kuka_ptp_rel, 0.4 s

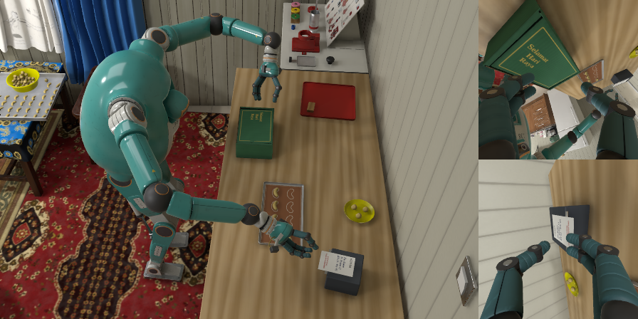R joints 52 76 -57 77 -163 25 80, 668 -546 128, 87 -23 -43, -42 10 -90, 25, tips 0 -21 145, 12 20 147, -12 20 147. L joints 70 64 -49 90 -66 76 -3, 498 164 183, -6 -60 -80, 79 -52 34, 72, tips 0 45 146, 12 -44 147, -12 -44 147. Torso joints 474. Base. Camera 506 -1560 1573, -5 70 -71, 100 7 0

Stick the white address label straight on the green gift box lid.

R: PTP_REL {A1 -4.47, A2 -5.43, A3 6.61, A4 -5.69, A5 0.04, A6 -4.10, A7 -7.15}
R: GRIP(18.2)
R: SET_thumb({thumb_x 0.0, thumb_y 0.1, thumb_z 0.6})
R: SET_index({index_x 0.0, index_y 0.0, index_z 0.6})
R: SET_middle({middle_x 0.0, middle_y -0.3, middle_z -0.4})
L: GRIP(72.0)
